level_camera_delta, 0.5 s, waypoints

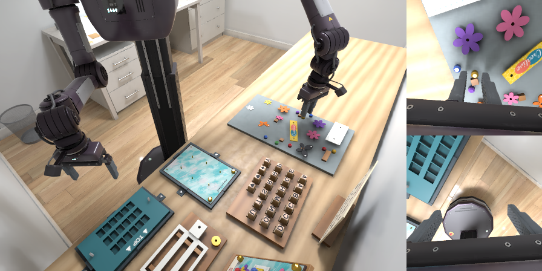R -347 536 373, 0 100 0, -100 0 0, 110. L 380 598 686, 0 100 0, -86 0 -50, 24. Base. Camera 646, -4 72 69, 100 5 0

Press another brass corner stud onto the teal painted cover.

R500500500500500500500 L499523499500500500499 B500500500
